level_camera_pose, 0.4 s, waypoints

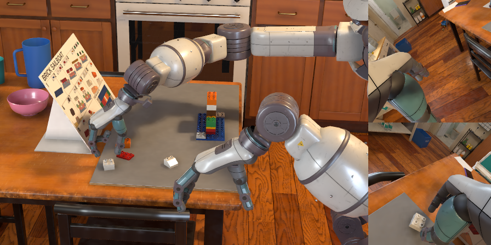R -225 906 1590, 0 100 0, -97 0 -22, 23, tips 21 28 153, 22 89 155, 9 54 93. L 75 739 1076, 0 100 0, 100 0 -6, 119, tips 21 13 152, 30 -130 154, 6 -130 154. Base. Camera 969, 0 45 89, 100 -1 0
R444726648500600500403500478023t500500500i500500500m500500500 L519685519500600500600500494119t500500500i500500500m500500500 B500500500

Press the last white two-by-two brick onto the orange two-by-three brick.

R444727646500600500403500478023i500499500
